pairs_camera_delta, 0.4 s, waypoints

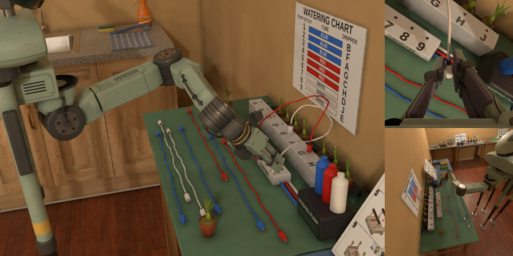R 222 95 1192, 66 51 54, 62 3 -79, 13. Base. Camera 720, -6 -90 -44

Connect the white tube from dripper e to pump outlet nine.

position x=-12 y=-19 z=+46 rotation rx=+17.8 ry=+19.2 rz=-10.9 grip=-12
